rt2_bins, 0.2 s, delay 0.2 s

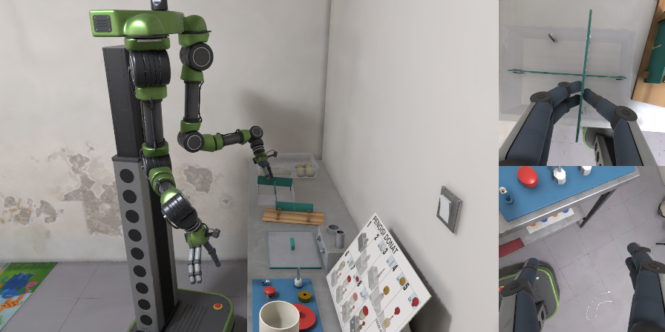R 321 -439 918, 32 -28 -91, -16 -96 24, 126, tips 0 -75 146, 12 74 147, -12 74 147. L 380 376 912, 33 12 -94, 19 -98 -6, 0, tips 0 8 144, 12 -6 146, -12 -6 146. Base. Camera 693 -1421 1672, -21 91 -36, 98 22 -1

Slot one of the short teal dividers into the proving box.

0 128 128 128 128 128 128 0 128 128 128 128 128 128 128 128 128 128 129 127 128 127 128 255 128 128 128 128 128 128 128 128 128 128 128 128
